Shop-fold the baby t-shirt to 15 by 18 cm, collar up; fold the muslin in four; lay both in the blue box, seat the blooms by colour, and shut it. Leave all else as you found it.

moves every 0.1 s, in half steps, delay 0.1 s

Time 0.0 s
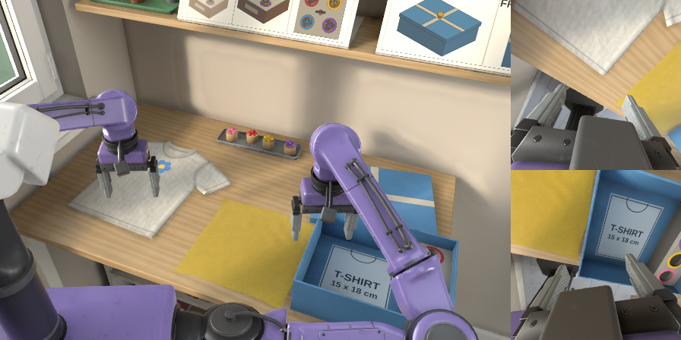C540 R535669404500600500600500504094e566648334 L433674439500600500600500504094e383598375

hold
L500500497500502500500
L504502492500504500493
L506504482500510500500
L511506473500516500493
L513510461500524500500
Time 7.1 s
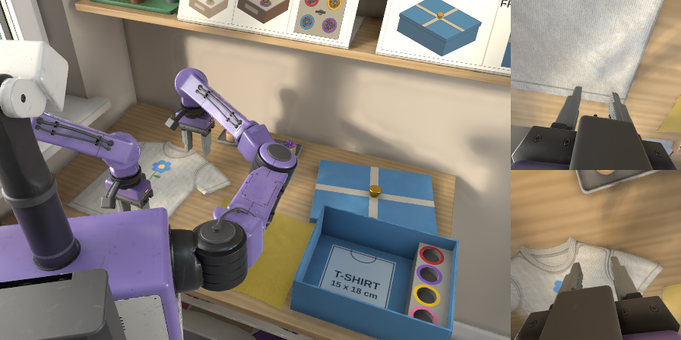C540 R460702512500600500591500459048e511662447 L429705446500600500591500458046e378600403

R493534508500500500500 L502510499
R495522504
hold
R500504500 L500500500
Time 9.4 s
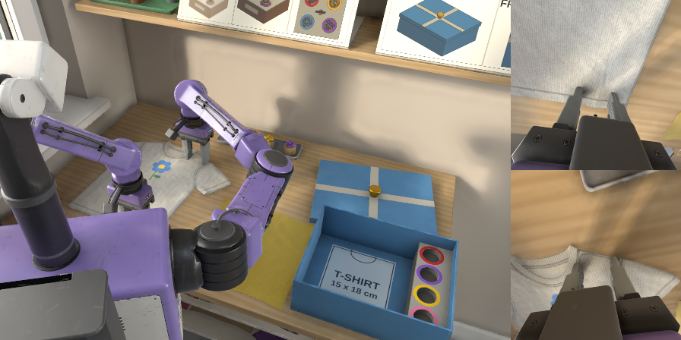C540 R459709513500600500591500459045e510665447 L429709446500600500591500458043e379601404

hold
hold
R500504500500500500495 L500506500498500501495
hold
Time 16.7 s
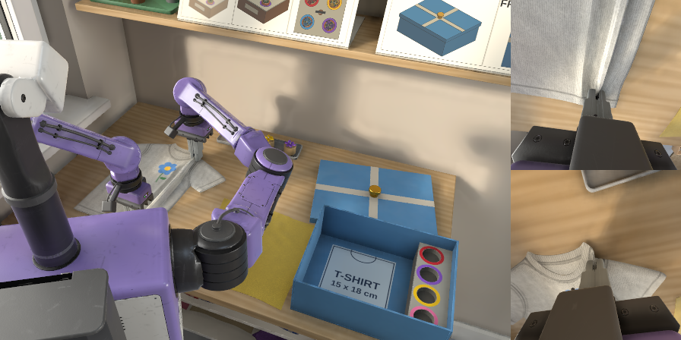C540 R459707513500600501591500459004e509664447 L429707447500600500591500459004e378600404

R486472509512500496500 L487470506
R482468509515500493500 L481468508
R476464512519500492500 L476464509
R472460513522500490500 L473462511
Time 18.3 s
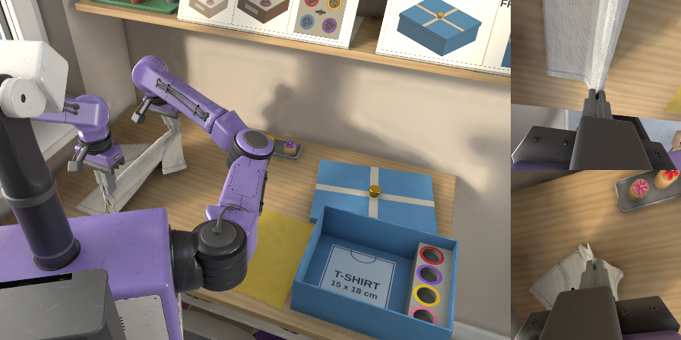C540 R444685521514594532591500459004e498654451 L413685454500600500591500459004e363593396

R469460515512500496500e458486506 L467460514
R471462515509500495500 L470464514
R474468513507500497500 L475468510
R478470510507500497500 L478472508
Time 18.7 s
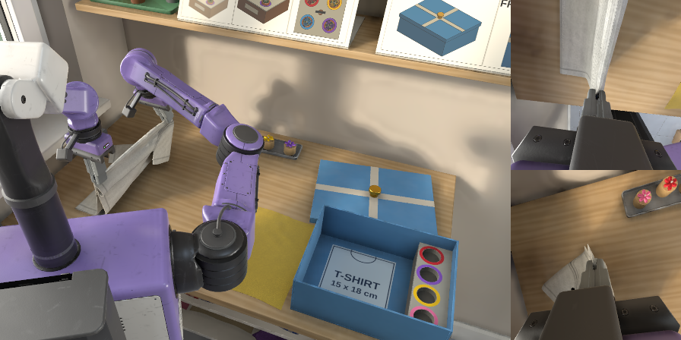C540 R439678524517591537591500459004e491651452 L408678456500600500591500458004e358593395

R483478508 L482478507
R488484504 L487484506
hold
hold
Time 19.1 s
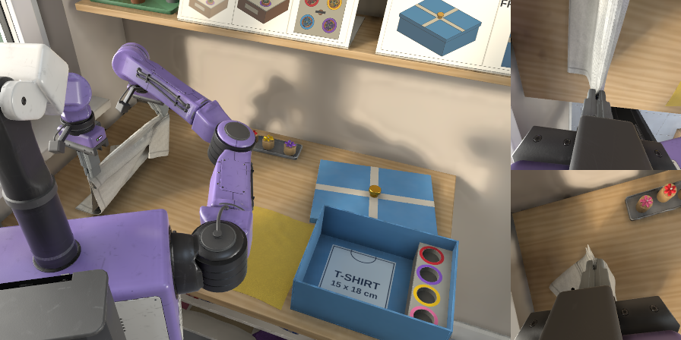C540 R436675525518590540591500459004e488649452 L405675457500600500591500458004e357593394

R498498501
hold
hold
hold
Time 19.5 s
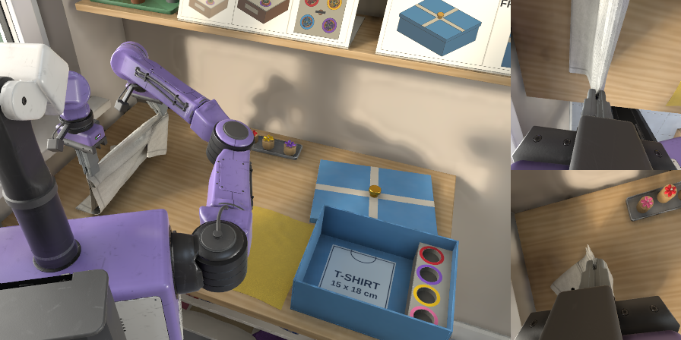C540 R436674525518590540591500459004e488649452 L405674457500600500591500458004e357593394

hold
hold
hold
Le491502508
Le463516525
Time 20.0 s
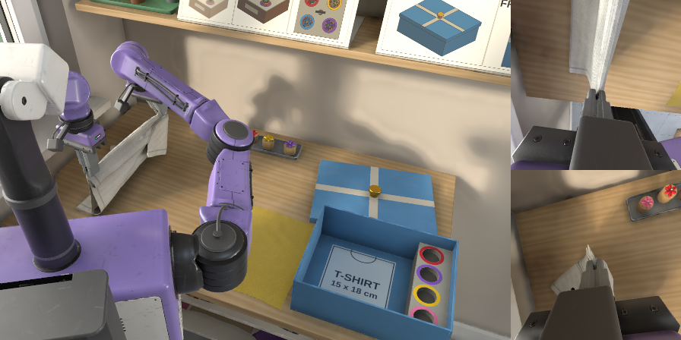C540 R436674525518590540591500459004e488649452 L405674457500600500591500459004e357593394

Le437536540
Le419556553
L500500500e416570558
Le420582560
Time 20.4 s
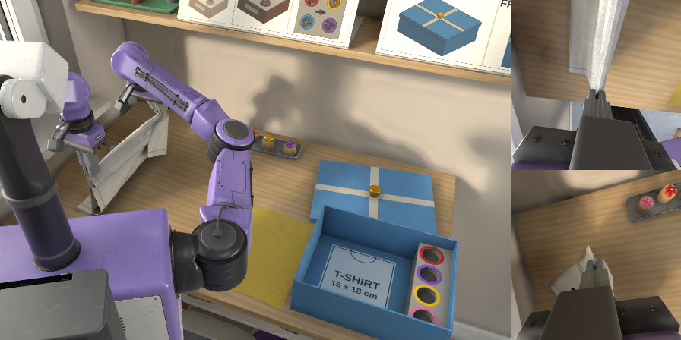C540 R436674525518590540591500459004e488649452 L405675457500600500591500458004e347599400

Le427590559
Le436596557
Le447600556
Le456604554
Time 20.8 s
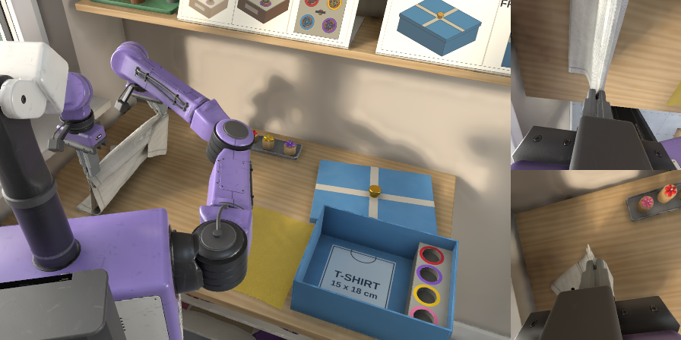C540 R436674525518590540591500459004e488649452 L406674457500600500591500458004e339609407

Le470592545
R504500499 L500500500
R507502497501500502500 L504502499501500504500
R511504494503498503500 L509502495502500506500
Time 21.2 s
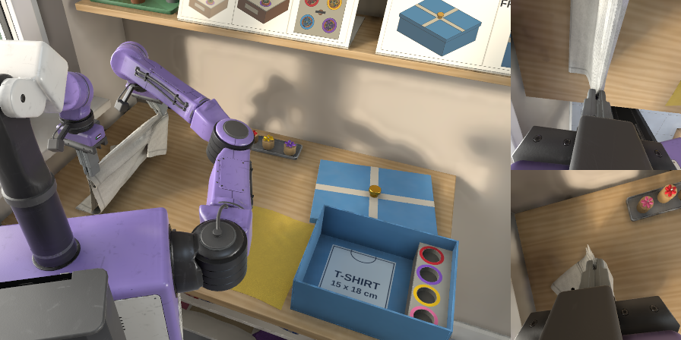C540 R436674525518590540591500459004e488648452 L405674457500600500591500458004e333623414

R515504493502498506500 L515504493503500507500
R519506492502496506500 L518506491505500509500
R521508491501496507500 L520508489504500512500
R521510491501496507500e540522496 L520508489504500512500
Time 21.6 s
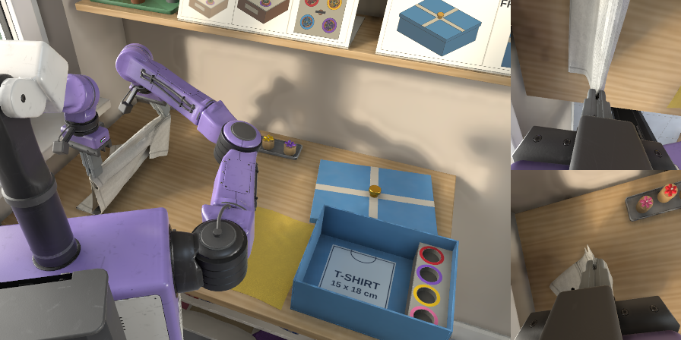C540 R438675524515590541592503460004e494650451 L408675456495600502591505459004e336622415

R522512490500496510500 L522510490506500513500
R525514490500496510500 L522514490506500513500e532494510
R525516490500496510500 L524518488507500515500
R527522489500496513500 L526524487507500515500
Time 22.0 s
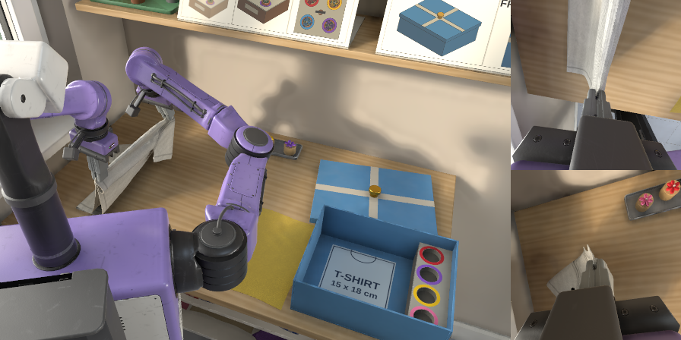C540 R442677522509590542592508462004e500653450 L411677455488599505590513459004e341621417

R528528487499496514500 L528528487508500517500
R530534486497494515500 L530532486508500519500
R531536485495494517500 L531536485508500519500
R531538485495494517500 L531538485508500519500
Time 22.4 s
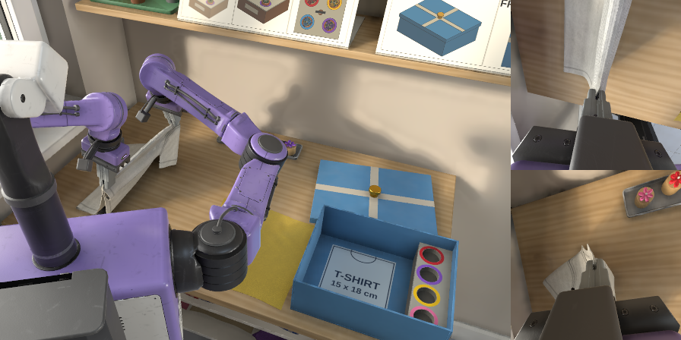C540 R445681520503591541592514464004e506656449 L415681453481598509589521460003e346619418

R531538485495494517500e550536480 L531538485509500518500
R530536486495496517500 L531536485508500517500
R530536486494496515500 L531534485507500515500e556504509
R528534487493496513500 L530534486506500513500e553506508
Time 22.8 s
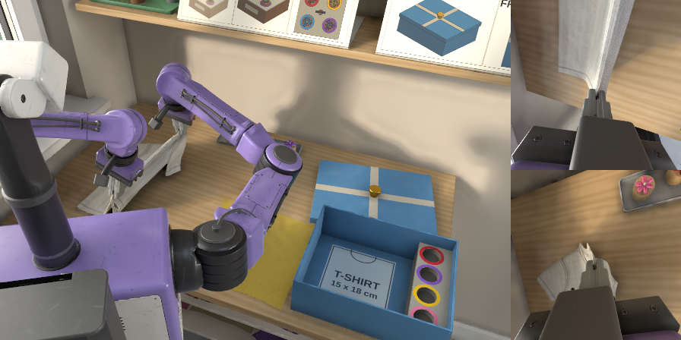C540 R451687518493592539592521466004e516662445 L420687451471595513586532461003e357618419

R527534486491496515500 L528534487506500513500e550508508
R527532486491498515500 L526534487506500513500
R527532486491498515500 L526532487504500512500
R526530487490498513500 L526532487504500512500
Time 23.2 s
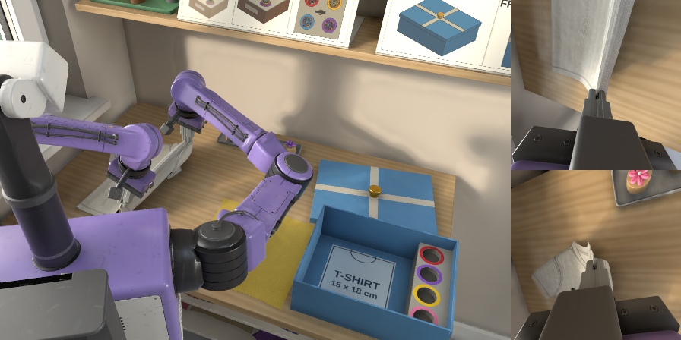C540 R455692516485593535590527467004e521665442 L424692449464592516584539462003e365619420

R526532487490498513500 L527530489505500509500e543514506
R524530488489498512500 L527530489505500509500e540520508
R526528487490500510500 L526528487e535522508
R526526487489500509500 L526526487502500506500e535518505
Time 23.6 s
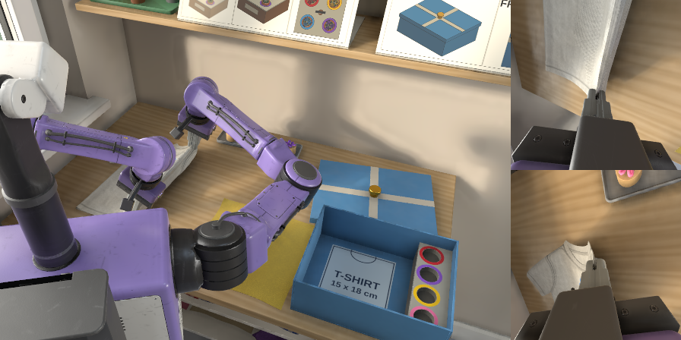C540 R458697514479593529589531466004e526667439 L428697447460590518582544463003e372622421

R526524487491500508500 L526524487
R526522487489498506500 L526522487501500502500
R527520489488500504500 L527520489500500497500
R527520486487500503500 L527518489499500496500
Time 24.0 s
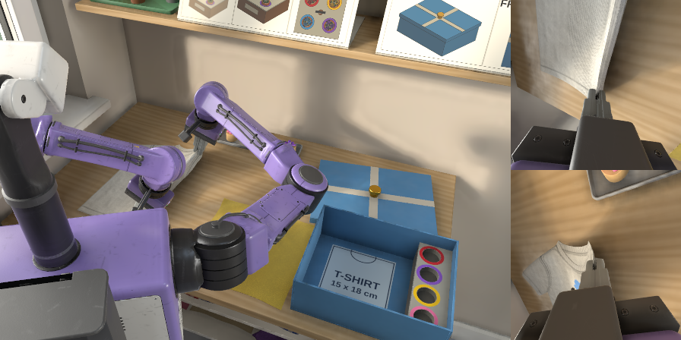C540 R462700512476594524588532465004e529668437 L432700445459589518581545463003e376624422

R527520486487500500500 L527518489497500493500
R527518486486500499500 L527518486495500491500
R526514487487500497500 L526516487495500491500
R524512488487500497500 L526514487497502490500
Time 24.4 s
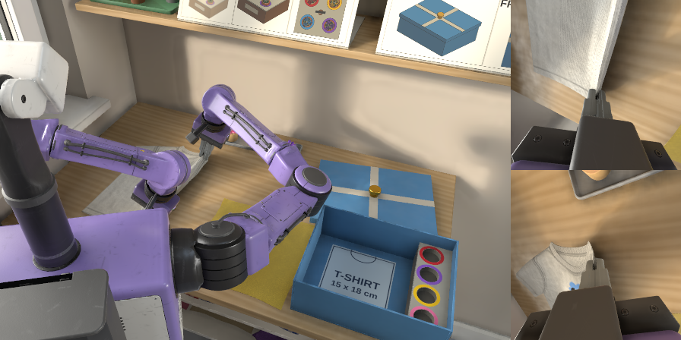C540 R466703510476595519588530463004e530668436 L435703444462591517583542463003e378625422

R524510488490502498500 L524512488497500490500
R524510488492502496500 L524510488497500490500e501516507
R522508490492502496500 L522508490497500493500e502516506
R522508490492500496500 L522506490497500493500
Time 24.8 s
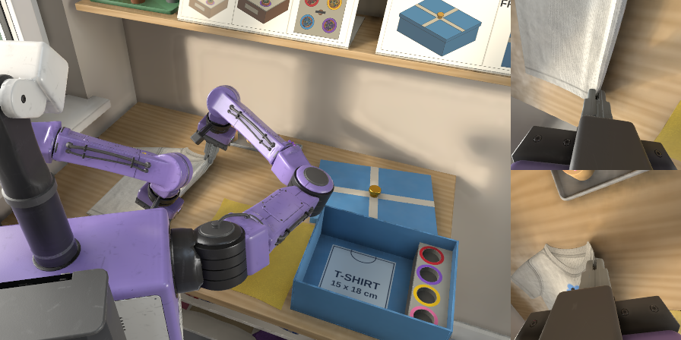C540 R470704508478597514588526460004e531667435 L439705442467593515585536462003e378627423

R521506491 L522506490497500493500
R521506491495500497500 L521506491497500493500
R518504491495500497500 L518504491497500493500
R515504493e502502499 L513504494
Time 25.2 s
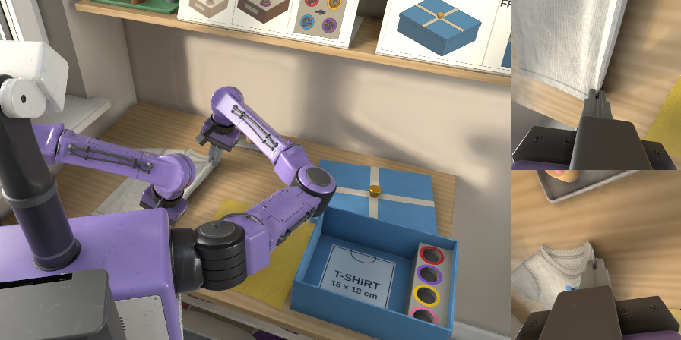C540 R473705507479597510589523460004e532667434 L443706440470595513586533461003e379629423

Re502508496 L509502495
hold
hold
hold
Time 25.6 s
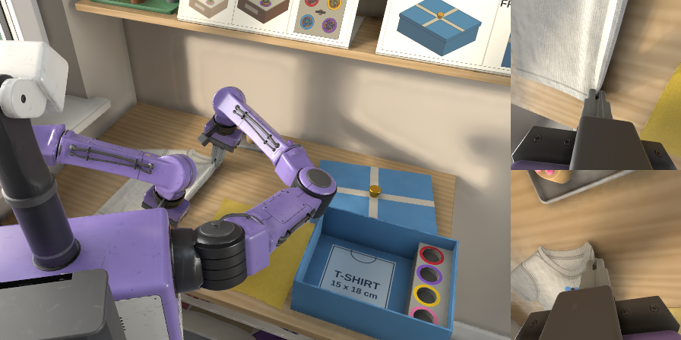C540 R474706506480598509589522459004e532667434 L444706440472595513587531461003e379629424

R500498500
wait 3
R500500500500500500510 L500500500500500500510
R500500500500500500504 L500500500500500500505
R500500500500500500504
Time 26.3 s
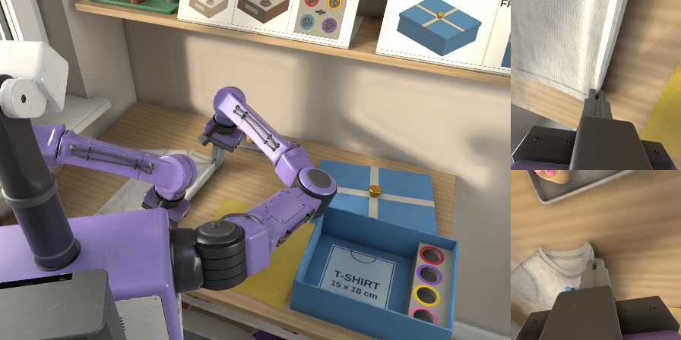C540 R474706506480598509589522459013e532668434 L444706440472595513587531461013e379629424

R500498500 L500498500500500500504
hold
hold
R499498498500500500505 L500498500500500500505
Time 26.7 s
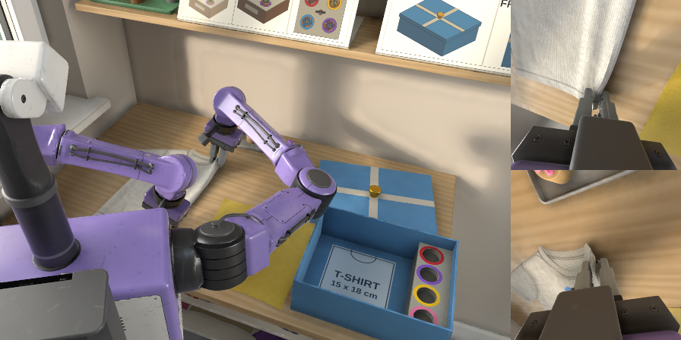C540 R474706507480598509589522459016e532667434 L444706440472595513587531461016e380629424

R502496499 L502496499
R503494497500500500503 L503494497500500500503
R507492497 L506492498
R509490495 L507490497
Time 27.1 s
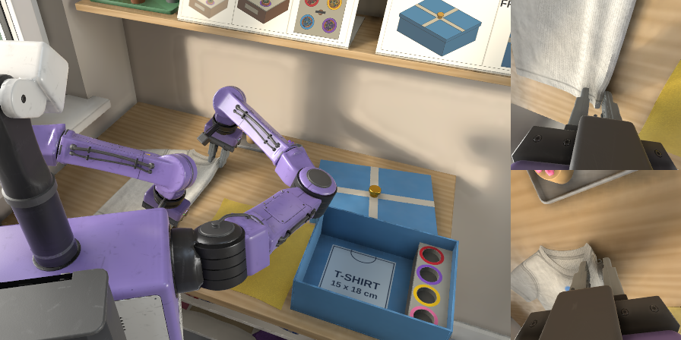C540 R474705506480598509589522459024e533667434 L444705439472595513587531461024e380629423

R509490495 L509490495499500498500
R511488494499500498503 L511488494499500498503
R513486494 L513486494499500496500
R515482493499500496500 L515482493499500496500
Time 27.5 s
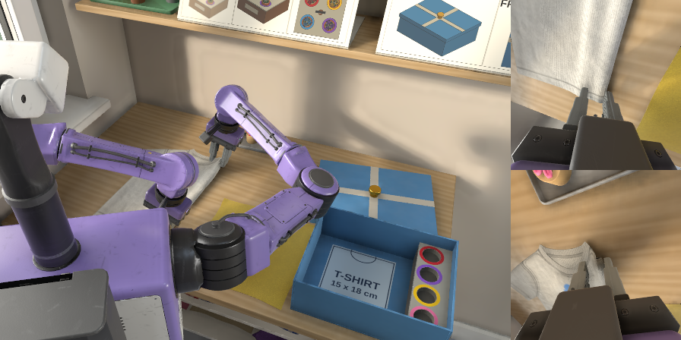C540 R476704506480598509589522459027e534666433 L446704439472595512587530461027e381628423

R515480493498500494500 L515480493498500494500
R513478494498500494503 L515478493497500493503e496500501
R512478496498500494500 L511478494497500493500
R507478497498500494503 L507478497495500491504
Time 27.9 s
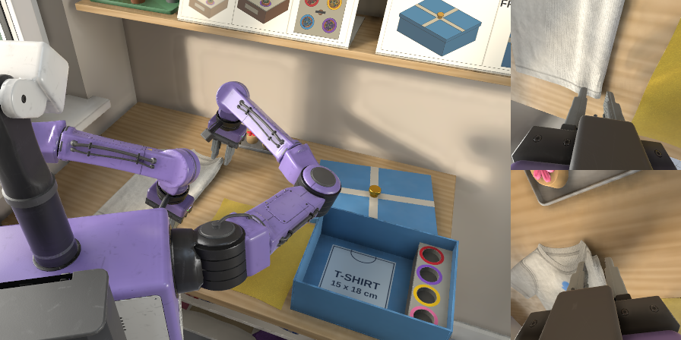C540 R478701505482598508589520459030e534665433 L448701438474596512587528460030e381627422

R503476497497500493500 L503476497495500491500
R500472500497500493504 L500474500496500488504
R494470502495500491500 L494470502496500488500
R490470503495500491503 L488472504494500487500
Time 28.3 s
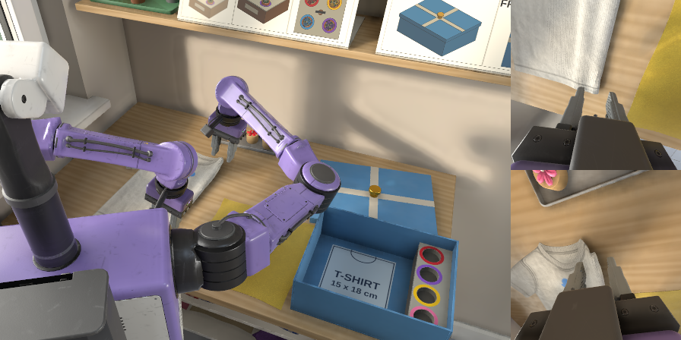C540 R479697504486599507590516459037e533662434 L448697438480598509589522460038e377627423

R485476504495500491500 L487474506494500487500
R482480507497500493500 L482482507494500487504
R478488510497500493500 L478488510496500488500e454512509
R470494514497500493500e463498525 L470494514494500489500
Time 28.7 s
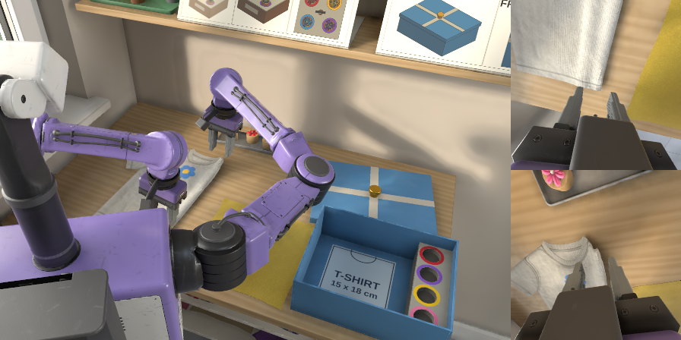C540 R477694505490599504590511459040e529660437 L446694438487599506590515459042e371627424

R460498517498500491500 L460498517494500489500
R451500522498500491503 L451500522494500489500
R442500524498500491500 L441500525495500491500
R437498528497500493500 L437500528495500491503e425522499
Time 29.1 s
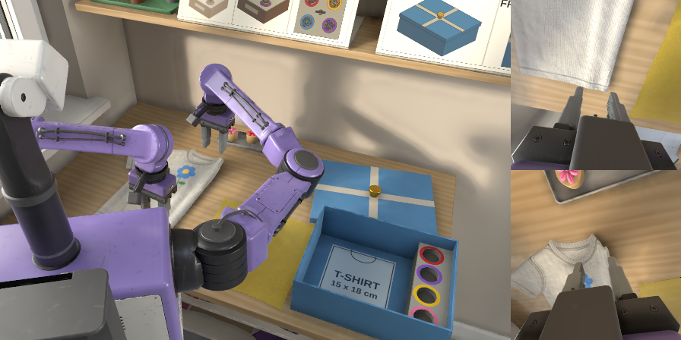C540 R471693508494600503591506458043e522659442 L441693441492600503591509459042e361629425

R435498527497500493500 L435500527495500491500
R436498529498500494500 L436500529495500491500
R439500526498500494500 L440500528497500493500
R446500523499500496500 L448500524498500494500
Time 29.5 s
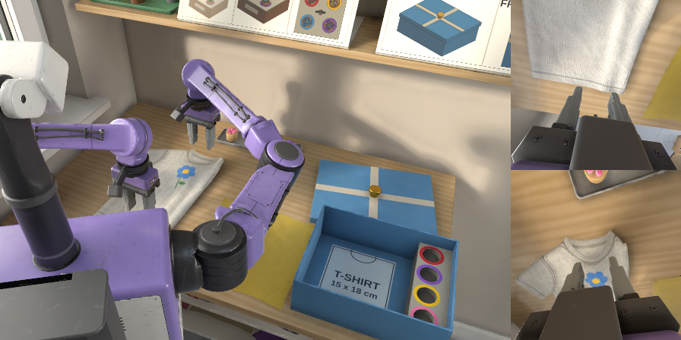C540 R462693512498600501591502458043e511657447 L431693445497600501591503459045e350632424

R458500518 L460500517498500494500
R472498513 L470500511
R483500508 L482500507
R493500503
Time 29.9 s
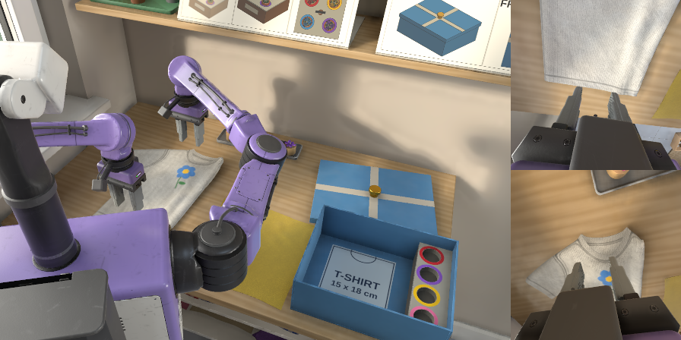C540 R455693515500600500591500458043e505656449 L425693448500600500591500459045e345633423

hold
hold
hold
Le503480495
Re496506501 Le512444483
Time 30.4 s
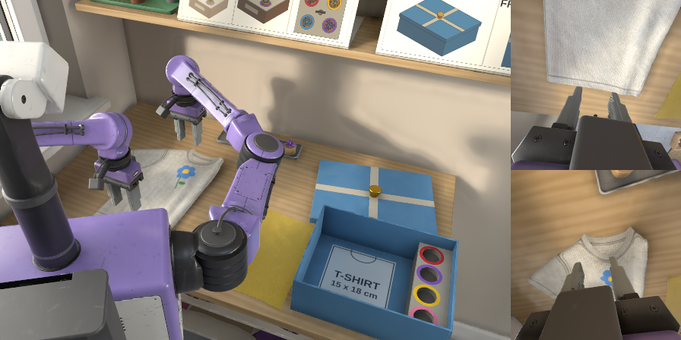C540 R455693515499600500591501458043e504656449 L424693448500600500591500459045e344633423

Le523412471
L502498499e534392459
Le545388451
L500498500e556392445
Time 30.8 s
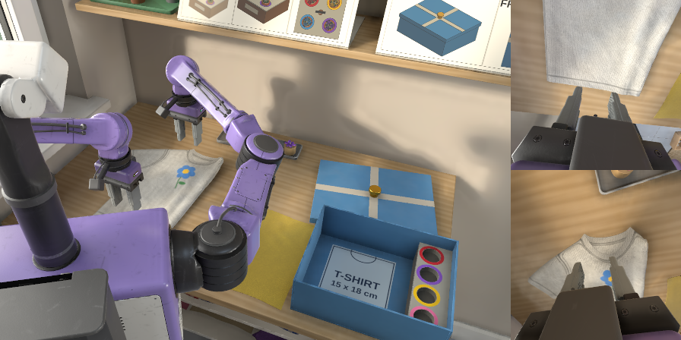C540 R455693515500600500591500458043e504656450 L425693448500600500591500458045e347624420

Le563398441
Le570406438
Le578414434
Le575432440
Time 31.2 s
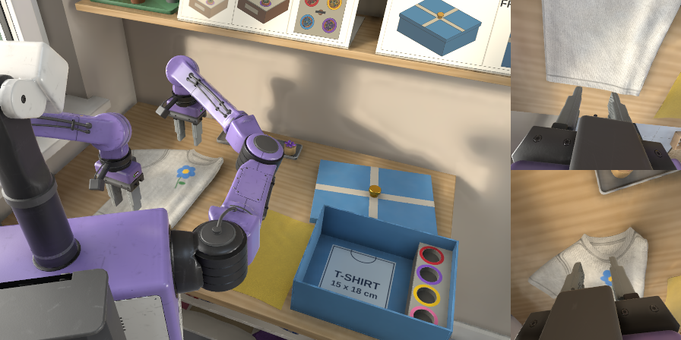C540 R455693515499600500591501458043e504657450 L425693448500600500591500458045e355608412

hold
hold
hold
L498500501
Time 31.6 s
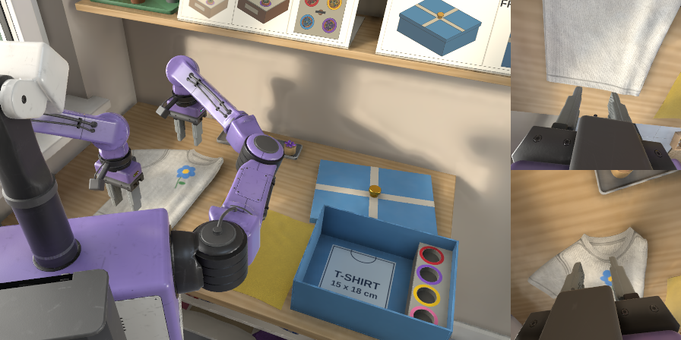C540 R455693515499600500591501458043e504657450 L425693448500600500591500459045e364599404

hold
hold
R496502501 L494502502
R491506502 L488506504
R483512504499502498500 L479514509500502500500
